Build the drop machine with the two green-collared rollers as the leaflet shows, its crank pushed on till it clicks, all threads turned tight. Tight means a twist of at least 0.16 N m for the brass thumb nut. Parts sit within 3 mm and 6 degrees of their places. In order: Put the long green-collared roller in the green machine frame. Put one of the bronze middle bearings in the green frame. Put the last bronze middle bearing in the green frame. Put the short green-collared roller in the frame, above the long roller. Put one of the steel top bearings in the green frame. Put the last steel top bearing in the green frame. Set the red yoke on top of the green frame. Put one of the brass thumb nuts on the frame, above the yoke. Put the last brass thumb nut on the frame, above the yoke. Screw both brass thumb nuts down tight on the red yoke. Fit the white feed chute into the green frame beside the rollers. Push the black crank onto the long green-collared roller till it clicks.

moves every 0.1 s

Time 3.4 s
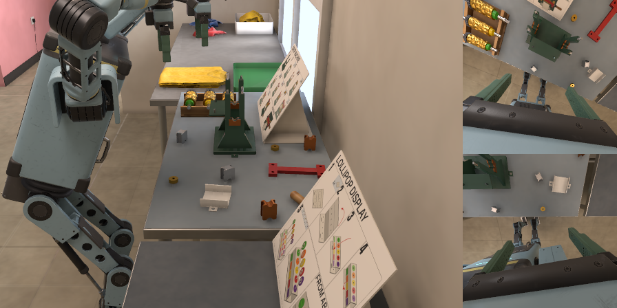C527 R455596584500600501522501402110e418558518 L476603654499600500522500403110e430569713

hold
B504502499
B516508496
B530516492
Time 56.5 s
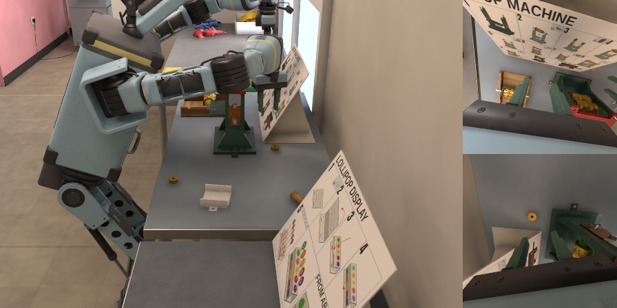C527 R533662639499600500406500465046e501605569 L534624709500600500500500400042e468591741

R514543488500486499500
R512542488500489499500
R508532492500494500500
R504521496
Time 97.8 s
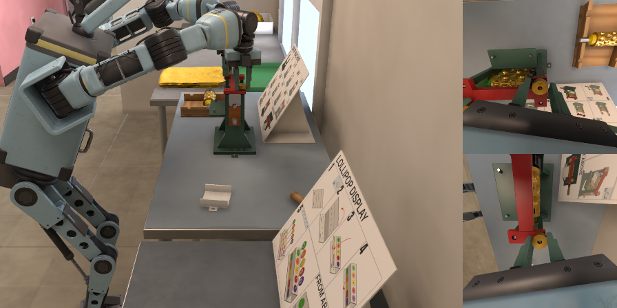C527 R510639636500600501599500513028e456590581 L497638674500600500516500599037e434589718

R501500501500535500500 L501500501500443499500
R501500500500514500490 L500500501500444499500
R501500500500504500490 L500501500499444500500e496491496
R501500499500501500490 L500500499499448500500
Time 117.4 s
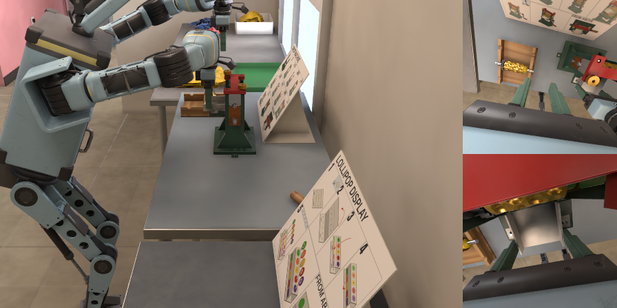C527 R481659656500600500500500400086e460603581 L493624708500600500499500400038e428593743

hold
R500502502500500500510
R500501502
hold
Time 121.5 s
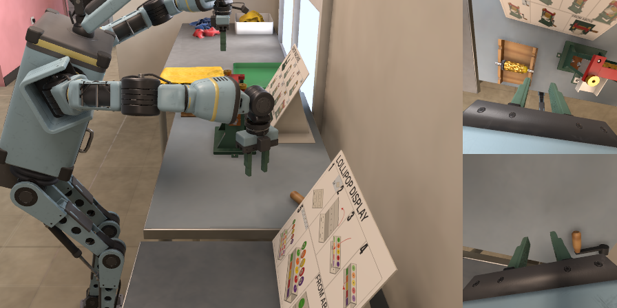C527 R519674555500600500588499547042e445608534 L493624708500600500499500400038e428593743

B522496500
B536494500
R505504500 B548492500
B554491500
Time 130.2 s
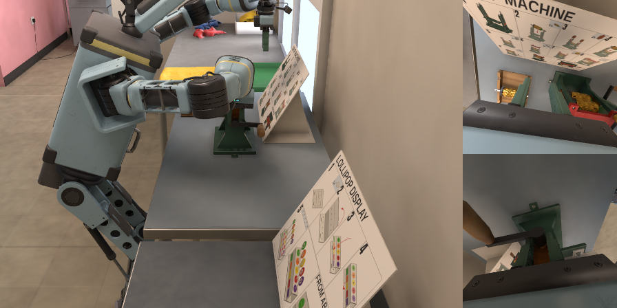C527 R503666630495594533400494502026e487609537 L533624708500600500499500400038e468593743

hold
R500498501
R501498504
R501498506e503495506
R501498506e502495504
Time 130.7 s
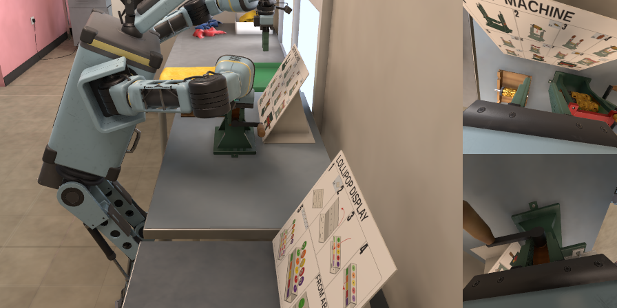C527 R503666630495594532400494501026e487608538 L533624708500600500499500400038e468593743

R501498508e503497505
R501498510e504498507
R501498513e504497506
R501498515
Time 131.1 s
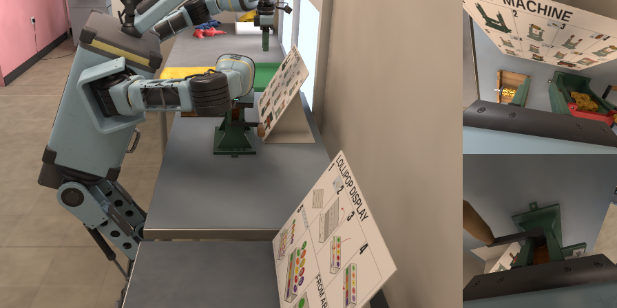C527 R503666630494595530400494501026e488607540 L533624707500600500499500400038e468593743

R500499503500500500500
R501499502502501499500 L500500504
hold
hold
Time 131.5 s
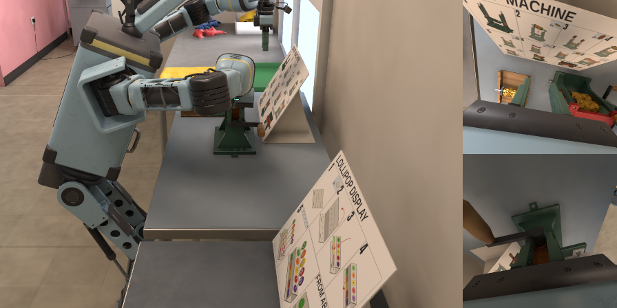C527 R503666631494595530400494501026e488607539 L533624708500600500499500400038e468593743

hold
hold
R501498501503501499500
R501498498
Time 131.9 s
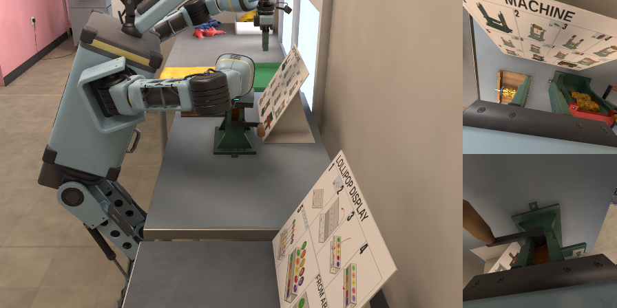C527 R503666631495595531400494501026e488608539 L533624708500600500499500400038e468593743

R501498496
R501498495
R501498495
hold
hold
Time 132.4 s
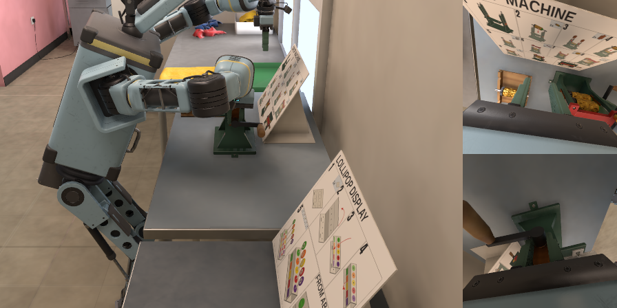C527 R503666630495594533400494501026e487608537 L533624708500600500499500400038e468593743

R501498496500501500515
hold
R501497496
R499498498
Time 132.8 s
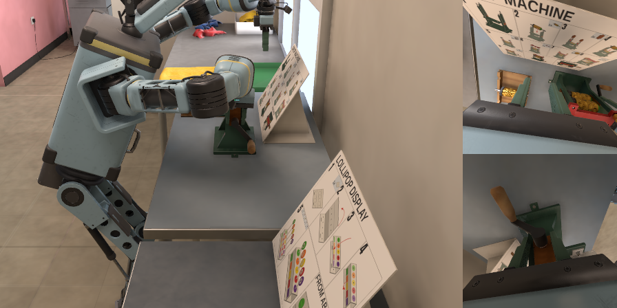C527 R504665629495594533400494502041e486608536 L533624708500600500499500400038e468593743

R499493496
R500487493500500498500
R499490491501499496500
R498496492501499495500
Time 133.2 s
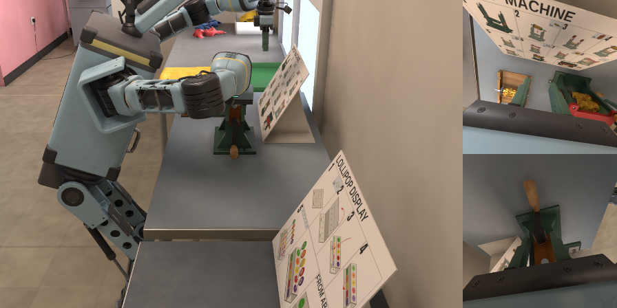C527 R503662626499594534400498501041e484607533 L533624708500600500499500400038e468593743

R499499495501500497500
hold
hold
hold
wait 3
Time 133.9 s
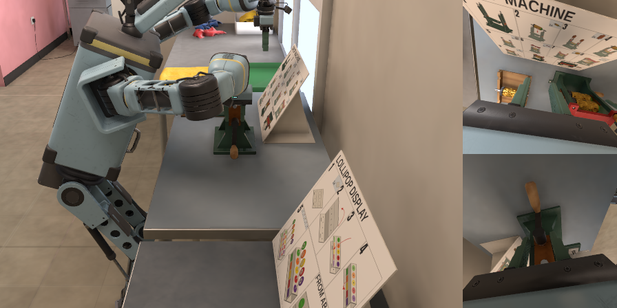C527 R503661625500594535400500501041e482607532 L533624708500600500499500400038e468593743

R500500499
hold
hold
hold
R500490495498500500500
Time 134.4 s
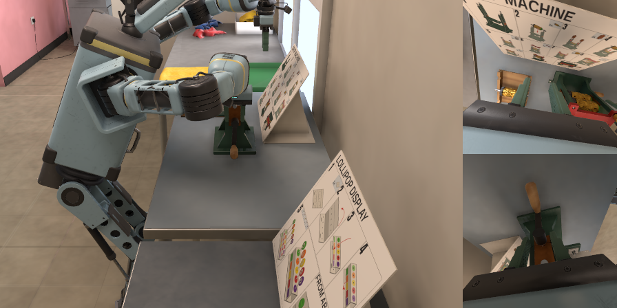C527 R503661625500594535400500501041e482607531 L533624708500600500499500400038e468593743

R501478488494500500500
R504467480488500500500
R507460473483500500500e498471510
R510456470481500501500e498469512
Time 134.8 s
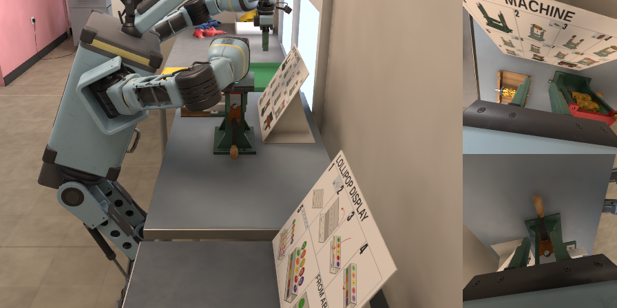C527 R505648616501598519400501501041e481599533 L533624708500600500499500400038e468593743

R511458470482500501500e498474512
R509469476488500501500
R506480485494500500500
R503490493
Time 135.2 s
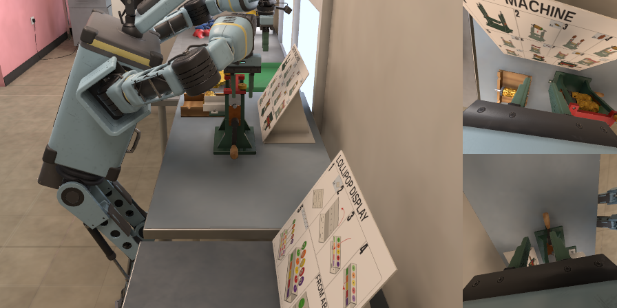C527 R509634606500600501400500501041e479592536 L533624708500600500499500400038e468593743

hold
R500500500
hold
hold
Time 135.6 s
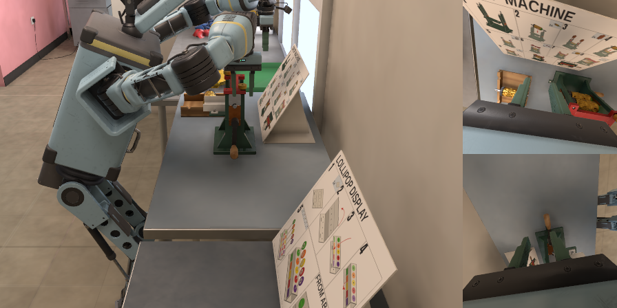C527 R510633606501600500400501501041e479592536 L533624708500600500499500400038e468593743

hold
hold
hold
hold
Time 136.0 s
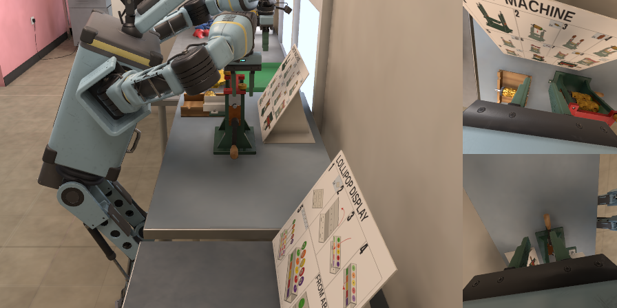C527 R510633606501600500400501501041e479591536 L533624708500600500499500400038e468593743

done
